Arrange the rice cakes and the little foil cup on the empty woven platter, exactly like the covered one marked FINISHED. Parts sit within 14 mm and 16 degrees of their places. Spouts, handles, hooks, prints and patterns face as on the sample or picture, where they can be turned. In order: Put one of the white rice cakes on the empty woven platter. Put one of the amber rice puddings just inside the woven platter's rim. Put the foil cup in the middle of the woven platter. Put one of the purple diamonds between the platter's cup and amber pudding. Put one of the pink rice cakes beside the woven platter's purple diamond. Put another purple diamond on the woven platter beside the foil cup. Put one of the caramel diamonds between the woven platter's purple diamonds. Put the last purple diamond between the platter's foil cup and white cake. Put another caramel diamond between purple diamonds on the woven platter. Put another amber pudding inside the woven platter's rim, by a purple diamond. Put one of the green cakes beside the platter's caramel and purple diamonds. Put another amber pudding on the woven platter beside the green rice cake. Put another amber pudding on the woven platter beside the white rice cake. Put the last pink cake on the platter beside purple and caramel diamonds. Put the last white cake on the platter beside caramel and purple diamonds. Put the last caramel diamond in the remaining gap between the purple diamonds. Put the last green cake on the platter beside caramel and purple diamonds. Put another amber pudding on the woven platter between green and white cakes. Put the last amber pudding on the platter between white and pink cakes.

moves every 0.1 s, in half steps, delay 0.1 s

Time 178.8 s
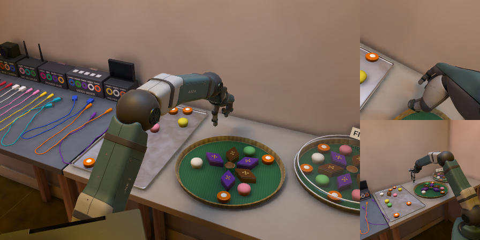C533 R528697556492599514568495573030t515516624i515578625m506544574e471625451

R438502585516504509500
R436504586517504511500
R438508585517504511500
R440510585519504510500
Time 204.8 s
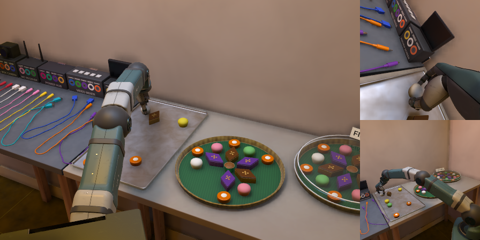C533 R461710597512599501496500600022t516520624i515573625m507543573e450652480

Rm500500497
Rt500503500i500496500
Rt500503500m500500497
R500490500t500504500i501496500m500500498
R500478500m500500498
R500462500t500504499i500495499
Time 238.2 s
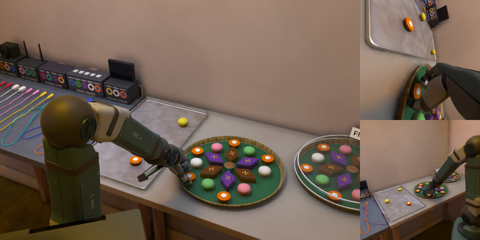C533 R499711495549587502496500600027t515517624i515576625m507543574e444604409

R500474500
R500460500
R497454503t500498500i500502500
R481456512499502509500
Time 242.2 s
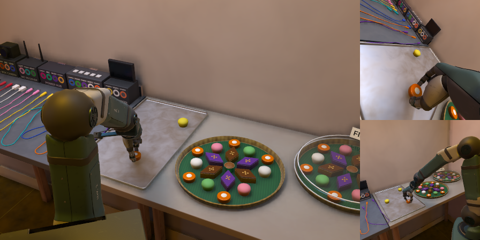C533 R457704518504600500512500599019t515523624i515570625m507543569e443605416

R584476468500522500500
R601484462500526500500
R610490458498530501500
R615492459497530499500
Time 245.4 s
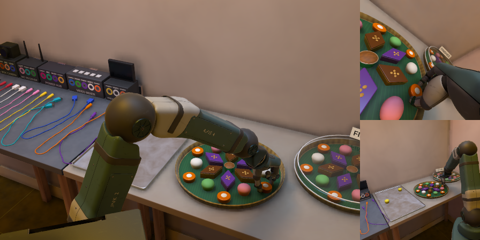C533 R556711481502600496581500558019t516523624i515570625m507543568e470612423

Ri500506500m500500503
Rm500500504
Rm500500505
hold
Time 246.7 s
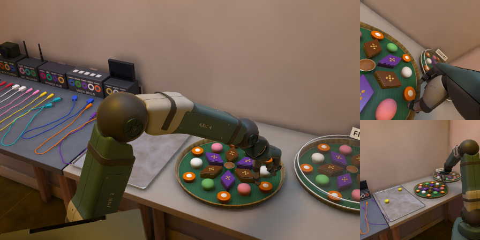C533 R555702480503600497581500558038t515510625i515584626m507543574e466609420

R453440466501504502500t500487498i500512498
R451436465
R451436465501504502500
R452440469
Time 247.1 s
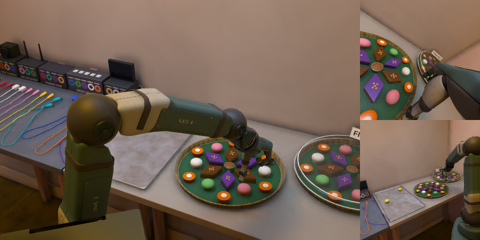C533 R546690474502600498583499556071t515489623i515605624m507543574e453605412

R457446471501502502500
R466458477501502502500
R477470483
R488484492
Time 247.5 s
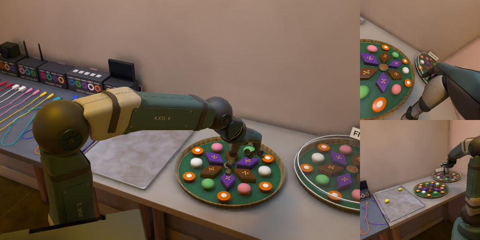C533 R537678468502600499584499555072t515488623i515606624m507543574e441604404

hold
hold
hold
hold
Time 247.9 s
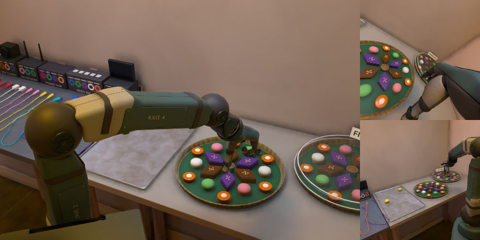C533 R535676467501600499584500555072t515488623i515606624m507543574e439604403

hold
hold
hold
hold
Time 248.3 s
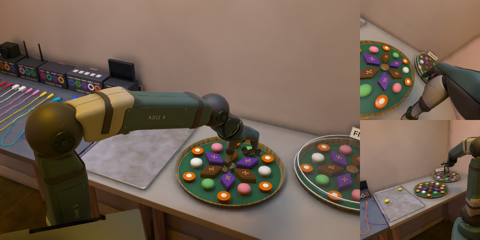C533 R535677467501600499584500555072t515488623i515606624m507543574e439604403

hold
hold
hold
hold
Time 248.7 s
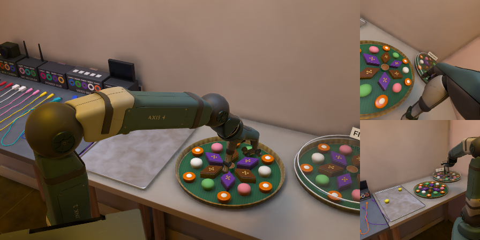C533 R535677467501600499584500555072t515488623i515606624m507543574e439604403

done
